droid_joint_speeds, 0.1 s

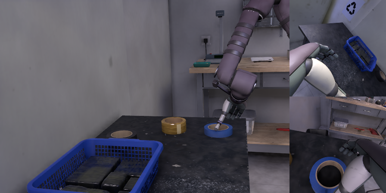R joints 34 9 7 133 102 -67 6, 290 -478 46, 22 -38 -90, -83 -55 3, 114, tips 15 -36 131, 21 121 134, 4 121 134, -12 122 129, -30 122 111. L joints -30 3 -25 118 50 28 3, 523 67 260, 1 -90 -43, -93 -17 33, 114, tips 15 24 137, 21 -109 141, 4 -109 141, -13 -110 136, -28 -111 118. Torso joints 420. Camera 1127 461 452, -46 -86 -22, -87 48 -6

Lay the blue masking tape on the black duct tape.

[0.01, 0.07, -0.02, -0.03, -0.04, 0.02, 0.04, 0.00, 0.000, 0.011, 0.005, 0.000, 0.000, 0.000, 0.000, 0.000, 0.000, 0.000, -0.016, 0.014, -0.006, -0.006, 0.010, 0.00, 0.00, 0.00, 0.00, 0.00, 0.00, 0.00, 0.00, 0.000, 0.000, 0.000, 0.000, 0.000, 0.000, 0.000, 0.000, 0.000, 0.000, 0.000, 0.000, 0.000, 0.000, 0.000, 0.000]
